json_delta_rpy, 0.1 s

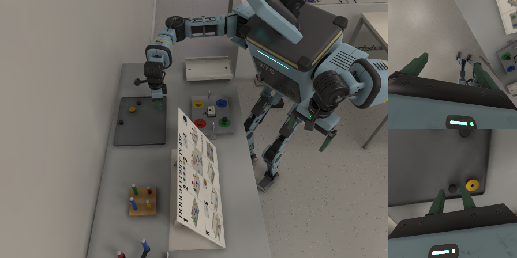R 578 -295 36, -1 1 -100, -57 -82 0, 37. L 435 349 287, 0 0 -100, 0 -100 0, 110. Base. Camera 1069 535 1006, -41 -48 -77, -76 66 -1

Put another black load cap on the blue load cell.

{"right": {"position": {"x": 0.2, "y": 0.1, "z": -5.1}}}
